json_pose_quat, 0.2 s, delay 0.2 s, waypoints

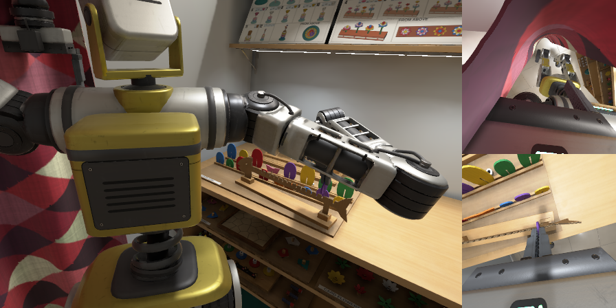R 159 -504 159, 14 -22 -97, -84 -55 0, 3. L 186 212 433, 0 0 -100, 0 -100 0, 110. Base. Camera -441 -54 520, 90 -21 -38, -21 -98 3
{"right": {"position": [0.159, -0.504, 0.159], "rotation": [0.062, 0.872, -0.472, 0.113], "gripper": 0.003}, "left": {"position": [0.186, 0.212, 0.433], "rotation": [0.000, -1.000, -0.001, -0.001], "gripper": 0.110}, "base": [0.000, 0.000, 0.000]}

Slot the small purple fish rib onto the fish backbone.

{"right": {"position": [0.159, -0.504, 0.144], "gripper": 0.000}, "base": [-0.001, 0.000, 0.000]}
